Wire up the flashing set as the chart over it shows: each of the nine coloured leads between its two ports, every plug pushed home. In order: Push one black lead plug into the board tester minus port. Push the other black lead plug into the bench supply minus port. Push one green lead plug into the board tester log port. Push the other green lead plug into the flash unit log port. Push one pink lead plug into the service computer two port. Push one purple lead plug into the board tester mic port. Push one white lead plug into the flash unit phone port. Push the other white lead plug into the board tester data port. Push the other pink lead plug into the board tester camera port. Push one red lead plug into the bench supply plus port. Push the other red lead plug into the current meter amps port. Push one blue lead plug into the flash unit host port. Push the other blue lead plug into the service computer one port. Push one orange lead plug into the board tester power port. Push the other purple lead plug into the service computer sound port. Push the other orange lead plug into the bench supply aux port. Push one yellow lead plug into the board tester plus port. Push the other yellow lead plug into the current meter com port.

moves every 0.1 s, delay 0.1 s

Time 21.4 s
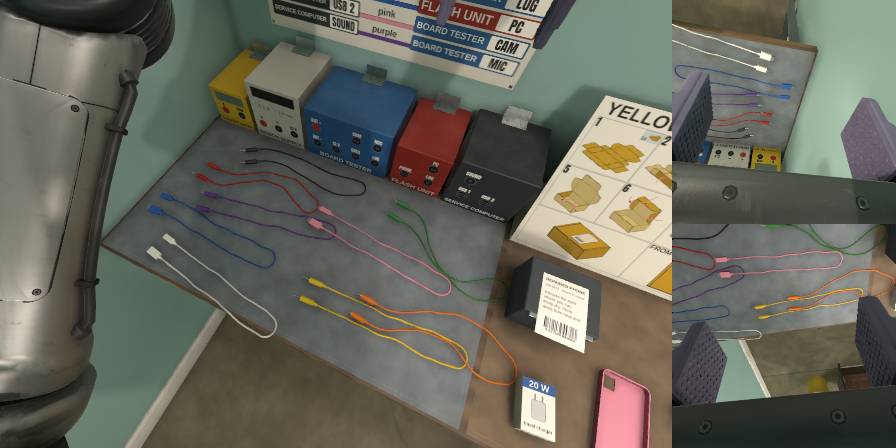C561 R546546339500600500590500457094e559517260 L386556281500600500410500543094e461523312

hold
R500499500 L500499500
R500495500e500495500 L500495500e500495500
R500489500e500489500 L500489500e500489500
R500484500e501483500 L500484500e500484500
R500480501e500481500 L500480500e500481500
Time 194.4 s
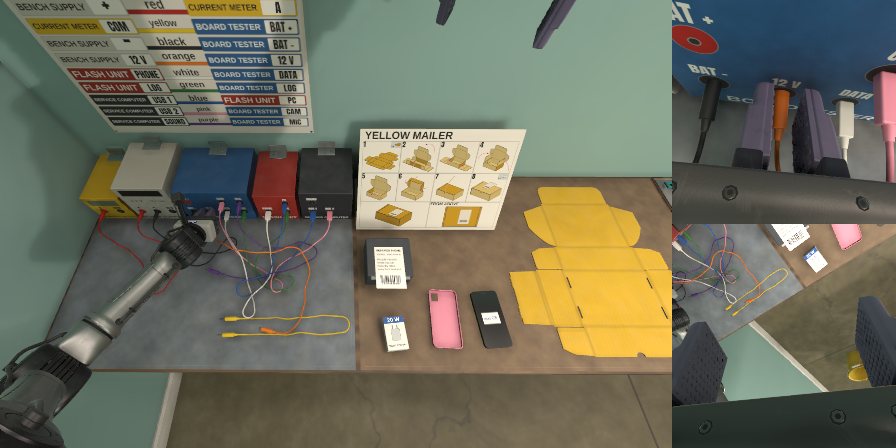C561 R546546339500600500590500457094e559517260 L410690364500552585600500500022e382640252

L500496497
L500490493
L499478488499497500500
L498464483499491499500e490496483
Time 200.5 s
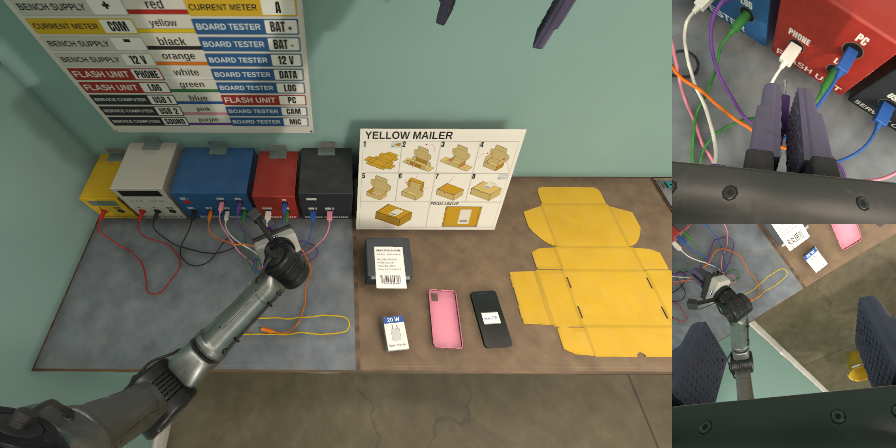C561 R546546339500600500590500457094e559517260 L462672343465553577592501540009e422658248

L540499514500519499500
L542500515500519500500
L541501516500518500500
L530510518500515499500e506496517
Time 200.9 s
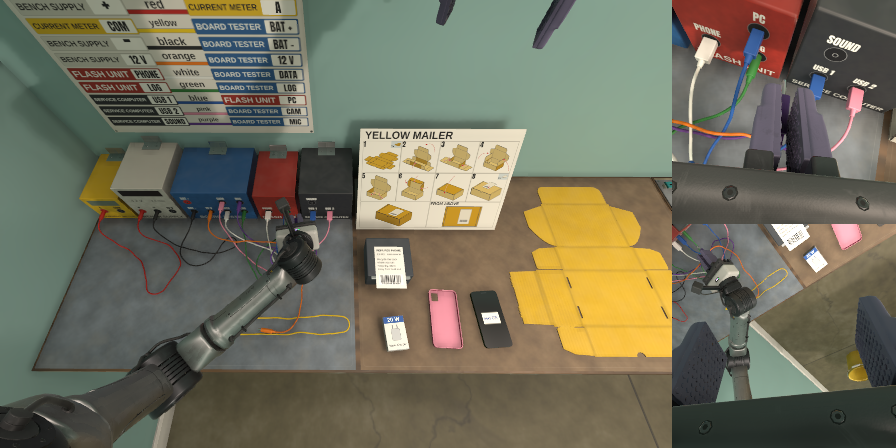C561 R546546339500600500590500457094e559517260 L479672349488553584599500514009e424656255

L517518520500512499500e503496514
L507515519500507500500
L501506516500503500500
L500502509
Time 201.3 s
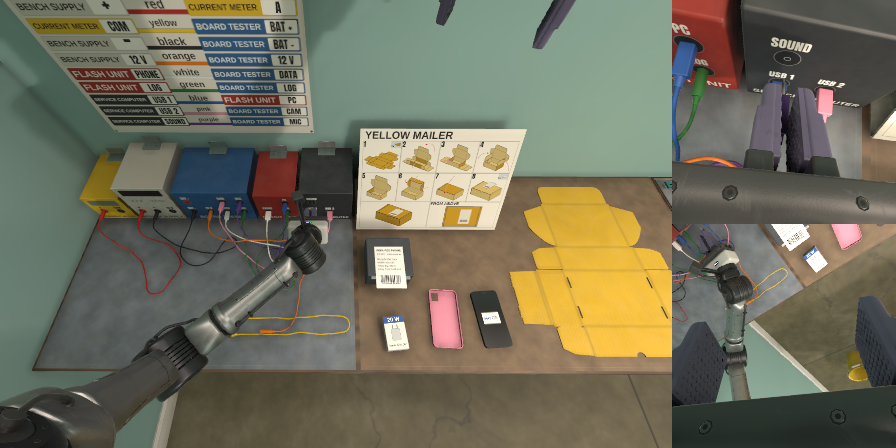C561 R546546339500600500590500457094e559517260 L486677357500553585600500500009e426655262

hold
L500500500
hold
hold
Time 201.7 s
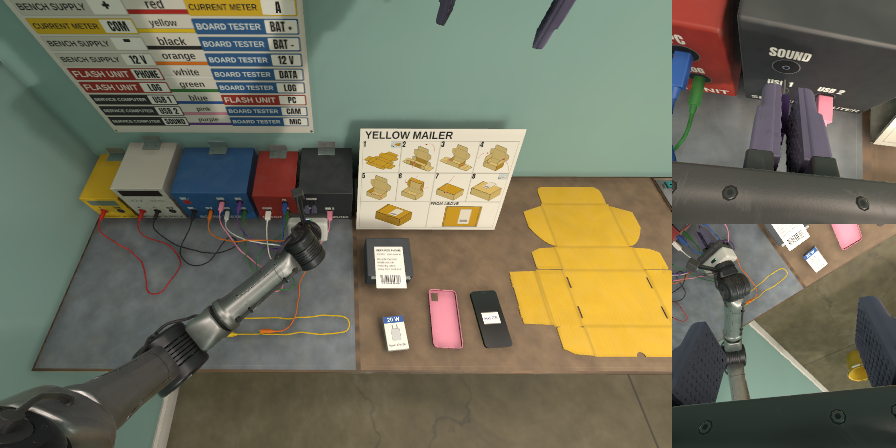C561 R546546339500600500590500457094e559517260 L486677359501553585600500499009e426654264

hold
L500500503
L500500507
L500500510
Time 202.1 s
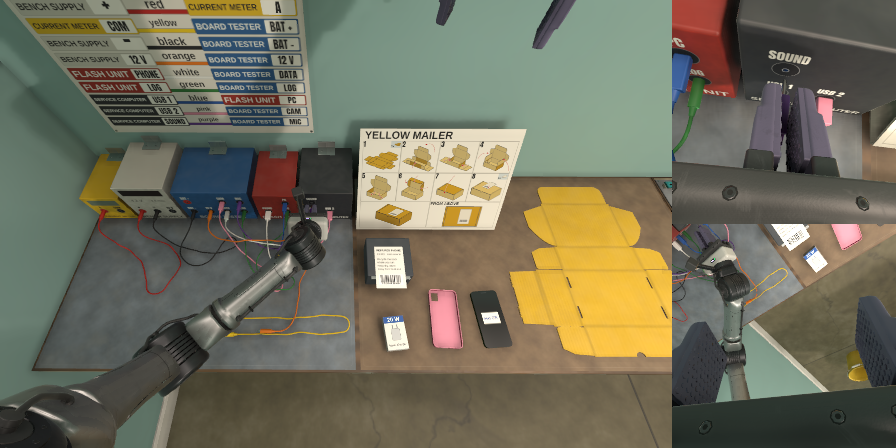C561 R546546339500600500590500457094e559517260 L486677359500553585600500500009e426654264

L500499510
L500498510
L500497512
L500496515
